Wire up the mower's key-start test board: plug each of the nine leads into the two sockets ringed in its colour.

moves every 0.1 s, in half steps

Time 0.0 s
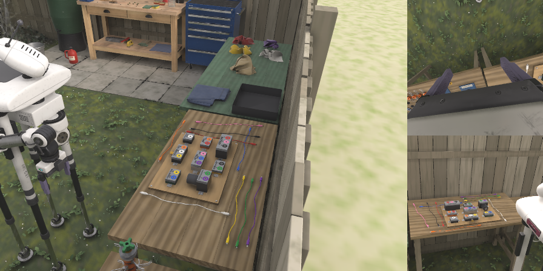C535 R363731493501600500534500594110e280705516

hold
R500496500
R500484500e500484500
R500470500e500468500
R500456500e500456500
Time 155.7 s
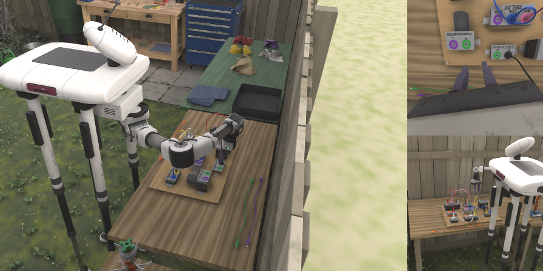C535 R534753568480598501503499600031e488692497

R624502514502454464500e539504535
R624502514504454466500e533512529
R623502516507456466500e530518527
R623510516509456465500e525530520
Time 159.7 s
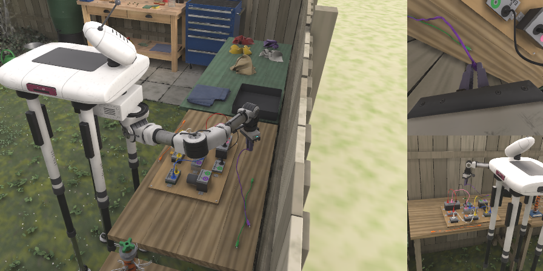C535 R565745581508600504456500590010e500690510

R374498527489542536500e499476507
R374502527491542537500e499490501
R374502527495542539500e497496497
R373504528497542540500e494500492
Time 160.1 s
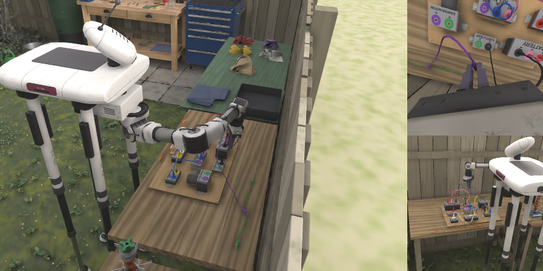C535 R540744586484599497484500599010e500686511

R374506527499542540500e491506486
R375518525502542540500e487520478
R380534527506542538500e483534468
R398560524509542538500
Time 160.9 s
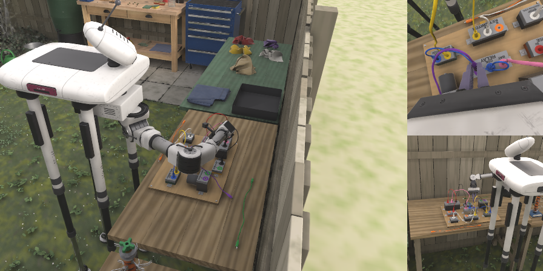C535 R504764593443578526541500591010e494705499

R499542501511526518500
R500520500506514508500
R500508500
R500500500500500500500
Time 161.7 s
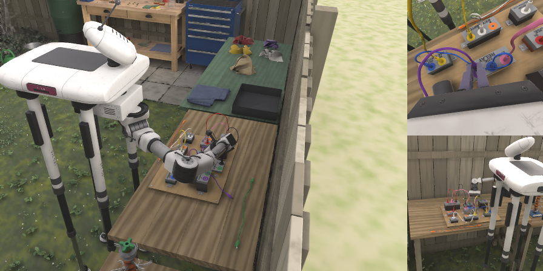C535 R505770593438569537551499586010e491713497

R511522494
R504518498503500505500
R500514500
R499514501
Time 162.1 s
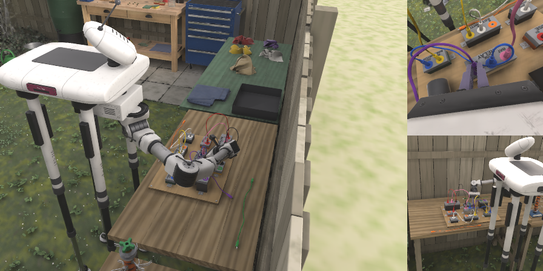C535 R506774592434564540552500586010e491718497

R499520501
R499526501
R499528501
R500532500
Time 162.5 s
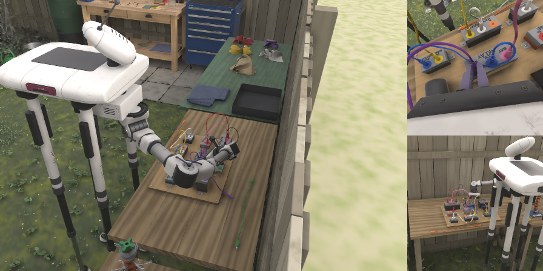C535 R506776592433563540551499586011e491720498

hold
hold
hold
hold
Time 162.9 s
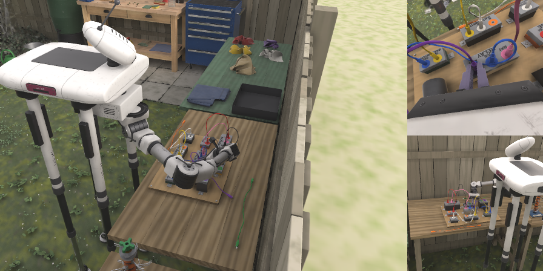C535 R506777592433562540551499586011e491721498

hold
hold
R500508500
R500498500e501484499
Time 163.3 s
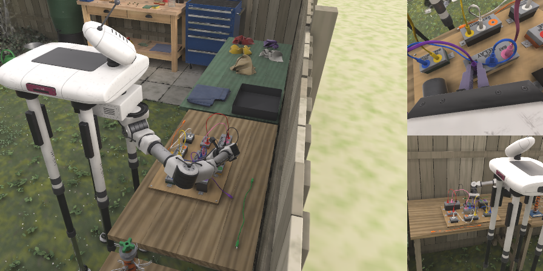C535 R506777592433563540551500586011e491721498

R500496500
hold
hold
R500496500500500500515
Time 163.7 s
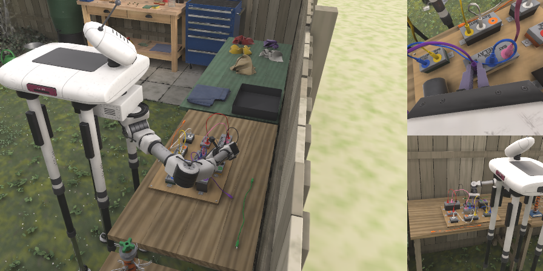C535 R506777592435565539552500586011e491719498

hold
hold
hold
hold
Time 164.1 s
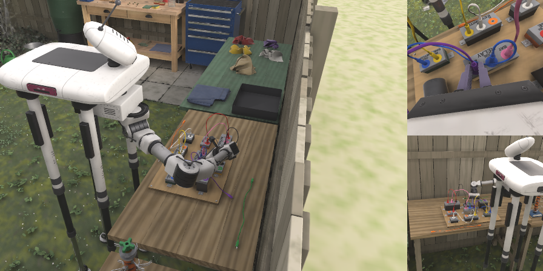C535 R506777592435565539552500586016e491719498

hold
R501500499
R512488492
R525476484
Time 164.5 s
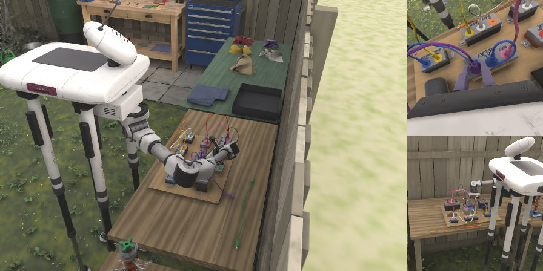C535 R507775591434564539551500586026e491718498

R534468480
R533466481499500499500
R522468487491500484500
R508470494481500467500
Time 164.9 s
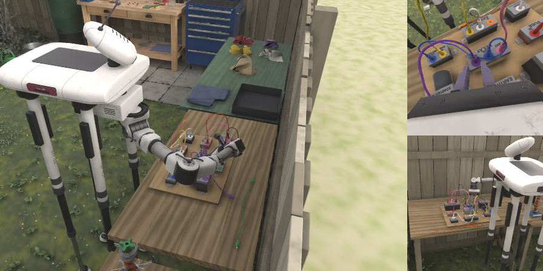C535 R513769588437568538552500586026e491713497

R501472499475500459500e494408497
R500474500474500458500
R503478500474500458500
R503480500475500459500
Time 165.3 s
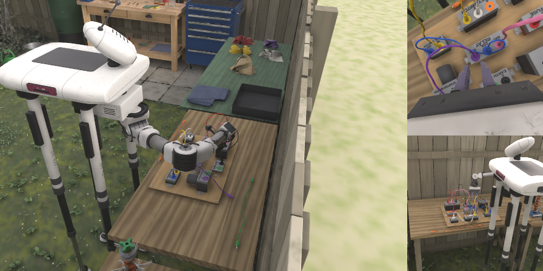C535 R513763588461589524551500586026e490695497

R501480499475500459500
R503480497477500460500
R510482485483500474500
R520486469
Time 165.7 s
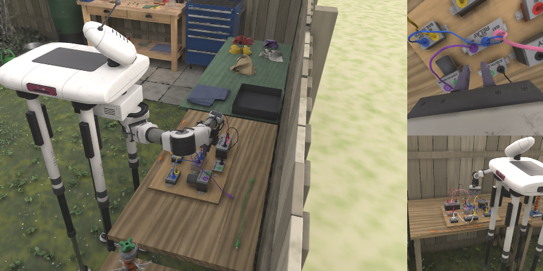C535 R514759587485598509551500586026e488681500

R534490447494506492500e473508473
R544494430491514486500e463512464
R555498412486520480500e456496469
R561498402483522477500e456500469
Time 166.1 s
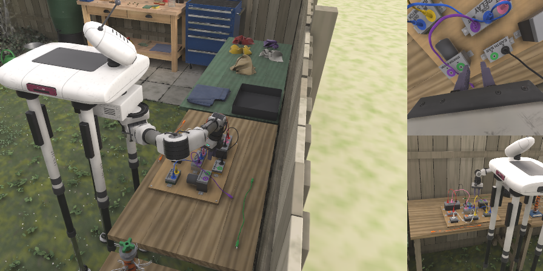C535 R521758576492600506557500583026e481682494

R566498396480522477500e462508471
R566500396480522477500e466506478
R566502396477522477500e472492486
R564502396477524477500e480482495
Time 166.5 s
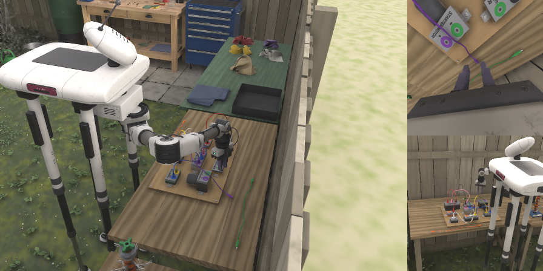C535 R536758552510599490570500571026e474682489

R564510396476524479500e489488498
R564522399475522480500e500524492
R559544407473522482500e514542494
R548564422475524483500
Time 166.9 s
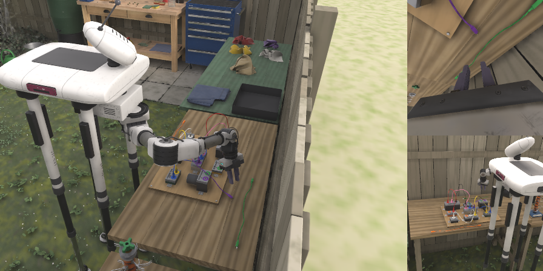C535 R549762532521594472581500559026e473685488

R531574450475524483500
R514572478474522484500
R504558496475520486500
R501542501478516488500e547520529
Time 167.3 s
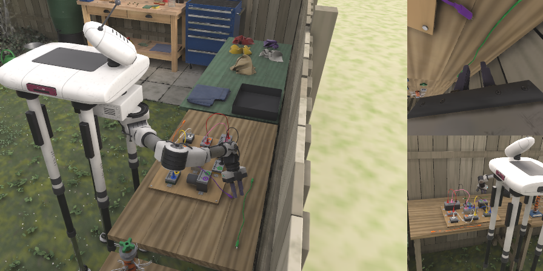C535 R553776525524584452589500545026e482693491

R500522503487510494500
hold
R499500499
R500500500500500500500
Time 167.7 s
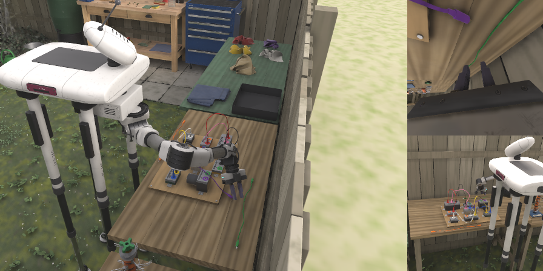C535 R553779525525581446591499541026e485694494

R500500503
R494494516
R488488532501498501500
R481490558506490503500
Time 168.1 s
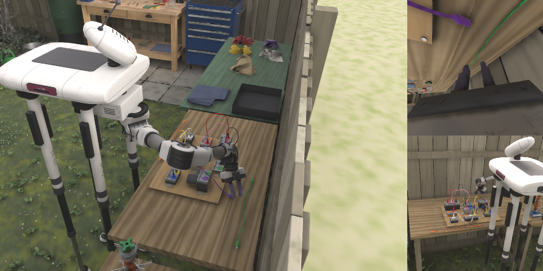C535 R552778528525581447591499541026e486694494

R476498572512482505500e507498507
R478504564519470512500e490496493
R485508540524462516500
R490514526527458518500
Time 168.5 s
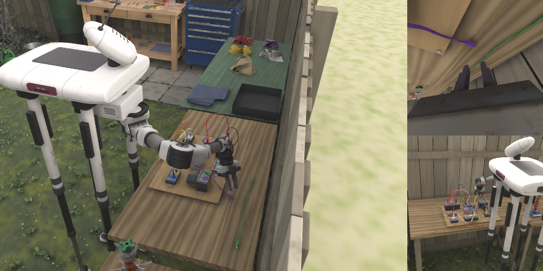C535 R548778540527588461582500558026e484693493

R493520523527456521500
R495524517524456524500
R496526513521458524500e481516486
R497528506517464520500
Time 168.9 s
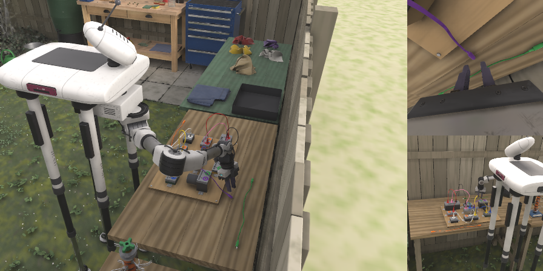C535 R547782544521596484561500580026e478697488

R499528501511474515500
R500520500506486508500
hold
hold
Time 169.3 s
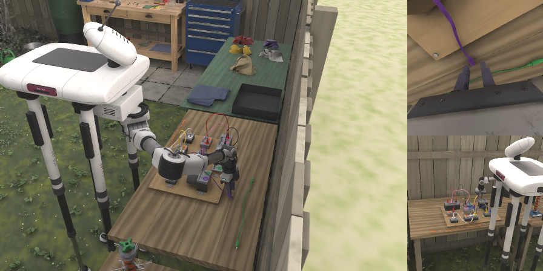C535 R547786544515598491550500586026e478700487

hold
R495504493500494500500
R492512488500490500500
R492522488500492500500
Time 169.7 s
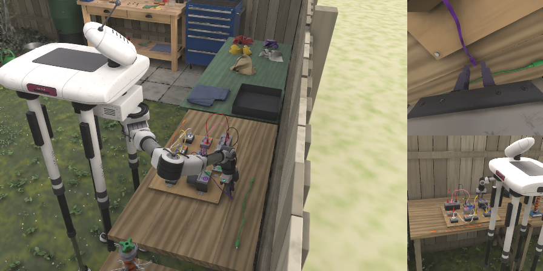C535 R546787543516598492547500588026e476700486

R497526495
R500524500
R501518501500500500474
R500508500
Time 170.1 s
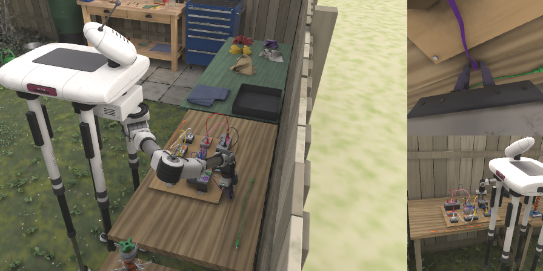C535 R546792542516598492546500589026e476703486

hold
hold
hold
hold
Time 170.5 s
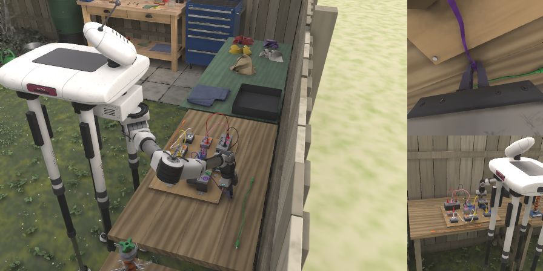C535 R546792542516598492546500589011e476704486

R500498500
R500482500e499482501
R500460500500500503500e497472500
R500432500505498510500e494464500
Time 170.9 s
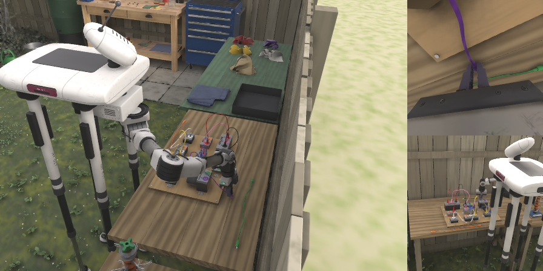C535 R546790542516598492546500589011e476701486

R496418502510496519500e497464503
R490418502516494533500e503474505
R483422507521492543500e510482509
R471428512522490547500
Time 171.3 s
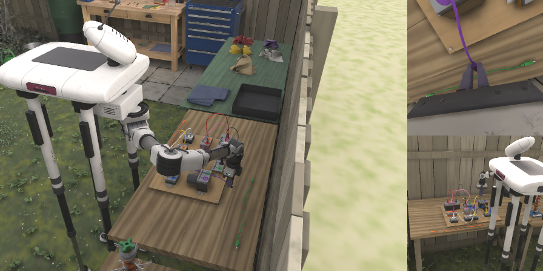C535 R544774543499600500543500590011e476695487

R460434515521490548500
R447448520521490548500
R436466523521492548500
R428484524520492550500e517524508
